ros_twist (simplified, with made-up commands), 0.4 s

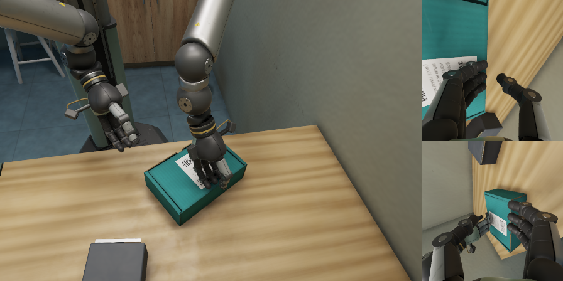R 524 -99 969, 82 10 -57, -57 -4 -82, 52, tips 0 -35 145, 23 34 146, 0 34 147, -23 34 147. L 709 48 901, 47 5 -88, 88 9 47, 16, tips 0 16 145, 23 -17 148, 0 -18 148, -23 -18 148. Base. Camera 968 -220 1515, -48 41 -77, 57 82 9

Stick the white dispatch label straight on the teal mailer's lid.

right_twist: {linear: {x: 0.001, y: 0.000, z: 0.000}, angular: {x: 0.00, y: 0.00, z: 0.00}}
right_gripper: {position: 0.052}
right_thumb: {thumb_x: 0.000, thumb_y: 0.000, thumb_z: 0.000}
right_index: {index_x: 0.000, index_y: 0.000, index_z: 0.000}
right_middle: {middle_x: 0.000, middle_y: 0.000, middle_z: 0.000}
right_ring: {ring_x: 0.000, ring_y: 0.000, ring_z: 0.000}
left_twist: {linear: {x: 0.012, y: 0.010, z: 0.003}, angular: {x: 0.06, y: -0.62, z: 0.00}}
left_gripper: {position: 0.014}
left_thumb: {thumb_x: 0.000, thumb_y: 0.000, thumb_z: 0.000}
left_index: {index_x: 0.000, index_y: 0.003, index_z: -0.002}
left_middle: {middle_x: 0.000, middle_y: 0.004, middle_z: -0.002}
left_ring: {ring_x: 0.000, ring_y: 0.003, ring_z: -0.003}
cmd_vel: {linear: {x: 0.000, y: 0.000}, angular: {z: 0.000}}
